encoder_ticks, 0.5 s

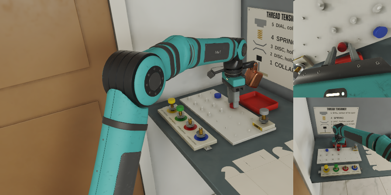R joints -32 24 81 0 75 42, 762 443 35, 0 0 -100, 17 99 0, 38. Camera 163 -444 600, 24 87 -43, 94 -32 -14
1680,2323,2970,2047,2896,2525,38

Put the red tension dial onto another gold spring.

1680,2325,2976,2046,2888,2525,22
